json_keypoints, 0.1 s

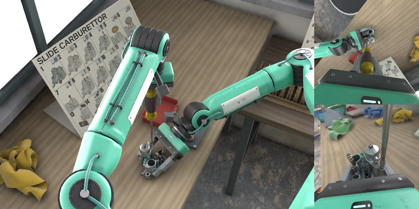R 561 -60 20, 26 85 -47, 96 -30 -1, 75. L 583 -104 255, 3 -2 -100, 69 72 1, 31. Base. Camera 139 433 1053, 40 -51 -76, -79 -61 -1
{"right": {"points": [530.0, -161.2, 76.3, 515.4, -45.6, 20.8, 606.1, -73.6, 19.8]}, "left": {"points": [578.5, -101.2, 374.8, 600.1, -85.7, 255.0, 565.1, -122.4, 254.7]}, "base": [0.0, 0.0, 0.000]}

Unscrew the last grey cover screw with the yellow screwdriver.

{"right": {"points": [529.7, -161.1, 76.1, 520.0, -46.9, 20.5, 601.6, -72.1, 20.1]}, "left": {"points": [579.2, -101.7, 374.9, 586.2, -93.5, 254.9, 580.4, -112.6, 254.9]}, "base": [-0.1, 0.2, 0.000]}
